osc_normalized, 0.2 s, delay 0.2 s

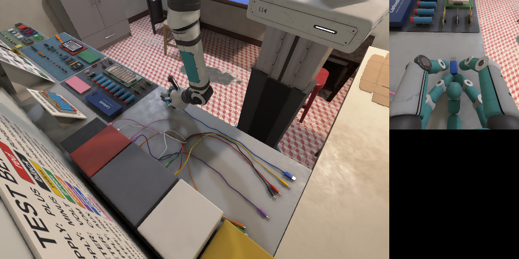R 385 -320 38, 12 -79 -60, -65 39 -65, 23, tips 0 -29 147, 27 -9 146, 3 8 147, 12 -17 93, -9 -1 147. Base. Camera 733 250 669, -40 -45 -80, -72 70 -3

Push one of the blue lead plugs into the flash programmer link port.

[0.046, -0.014, 0.021, -0.001, -0.001, 0.143, 0.77, 0.000, 0.000, 0.000, 0.000, 0.000, 0.000, 0.016, 0.007, 0.006, 0.000, 0.000, 0.000, -0.011, -0.006, 0.006, 0.000, 0.000, 0.000]
